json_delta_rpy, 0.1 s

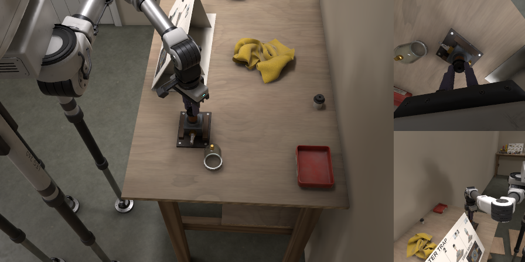R 542 74 915, 0 -1 -100, -73 69 0, 24. Base. Camera 640 -677 1880, -7 57 -82, 100 3 -7

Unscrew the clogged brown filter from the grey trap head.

{"arm": {"rotation": {"roll": 0.0, "pitch": 0.2, "yaw": 12.1}, "grip": 0.13}}
